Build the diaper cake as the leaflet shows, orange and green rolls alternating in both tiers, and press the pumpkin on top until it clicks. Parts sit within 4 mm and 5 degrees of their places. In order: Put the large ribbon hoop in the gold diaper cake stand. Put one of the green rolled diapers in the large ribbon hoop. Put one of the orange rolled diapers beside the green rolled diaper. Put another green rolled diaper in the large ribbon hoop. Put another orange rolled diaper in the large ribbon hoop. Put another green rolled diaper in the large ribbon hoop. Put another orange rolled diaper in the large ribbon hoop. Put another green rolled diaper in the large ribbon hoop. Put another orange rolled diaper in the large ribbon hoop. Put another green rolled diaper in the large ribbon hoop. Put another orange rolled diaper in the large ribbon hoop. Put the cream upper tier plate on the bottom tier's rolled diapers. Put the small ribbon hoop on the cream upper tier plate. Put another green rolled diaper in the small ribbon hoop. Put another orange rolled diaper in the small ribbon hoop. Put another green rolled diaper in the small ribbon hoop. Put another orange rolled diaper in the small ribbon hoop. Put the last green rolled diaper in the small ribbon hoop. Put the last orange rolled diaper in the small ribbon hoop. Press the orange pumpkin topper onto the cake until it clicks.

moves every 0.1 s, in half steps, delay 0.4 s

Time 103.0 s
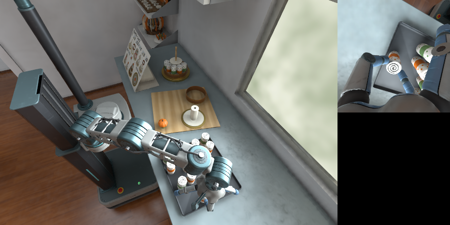C551 R536692298500600500499500600039t500471658i624500638m500529658r376500638e471622328

R500422502
R500400500i498500501r501500500e503452508
R500392502i500500499r499500499e510446514
R500404514i500500499e511448522
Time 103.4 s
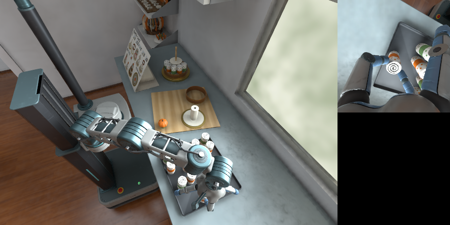C551 R536690298500600500499500600039t500471658i621500641m500529658r378500640e471621328

R501432538500498500500i500500501e500452530
R501462567500496500500e488456539
R501484593500494502500e484472544
R501496609500492502500e479488548
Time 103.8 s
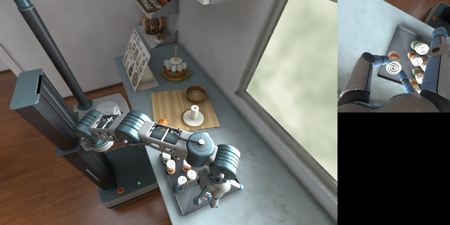C551 R536668299500600500499500600039t500471658i618500642m500529658r380500642e472610331

R502498615500492500500i502500498e483500550
R502498615500492500500
R502498615502492502500
R504498614502492502500
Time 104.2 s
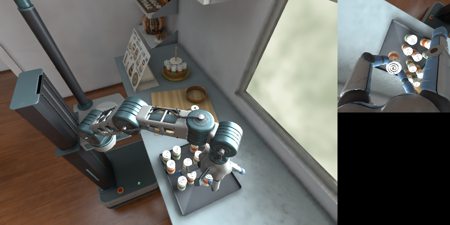C551 R536661311501600500497500600039t500471658i619500643m500529658r380500642e469604337

R504498614500492500500
R502498615500492500500
R502498615502492500500
R502498613502492500500
